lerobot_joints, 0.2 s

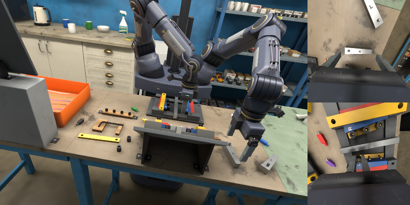R joints -23 53 22 101 -44 51 -10, 380 65 39, 0 0 -100, -99 11 0, 15. L joints 9 51 14 66 -33 67 -69, 601 244 70, 0 0 -100, 99 12 0, 110. Torso joints 580. Base. Camera 1085 -26 487, -85 -6 -52, -14 99 10
{"right_j1.pos": -23.2, "right_j2.pos": 53.3, "right_j3.pos": 21.9, "right_j4.pos": 100.8, "right_j5.pos": -44.0, "right_j6.pos": 51.3, "right_j7.pos": -10.1, "right_grip.pos": 13, "left_j1.pos": 9.2, "left_j2.pos": 51.0, "left_j3.pos": 13.6, "left_j4.pos": 66.5, "left_j5.pos": -33.4, "left_j6.pos": 66.9, "left_j7.pos": -69.2, "left_grip.pos": 100, "t1.pos": 579.9, "forward.pos": 0.0, "left.pos": 0.0, "turn_left.pos": 0.0}

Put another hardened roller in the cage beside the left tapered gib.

{"right_j1.pos": -23.0, "right_j2.pos": 53.3, "right_j3.pos": 21.9, "right_j4.pos": 100.9, "right_j5.pos": -44.0, "right_j6.pos": 51.1, "right_j7.pos": -10.2, "right_grip.pos": 27, "left_j1.pos": 9.2, "left_j2.pos": 51.1, "left_j3.pos": 13.6, "left_j4.pos": 66.5, "left_j5.pos": -33.4, "left_j6.pos": 66.9, "left_j7.pos": -69.2, "left_grip.pos": 100, "t1.pos": 579.9, "forward.pos": 0.0, "left.pos": 0.0, "turn_left.pos": 0.0}
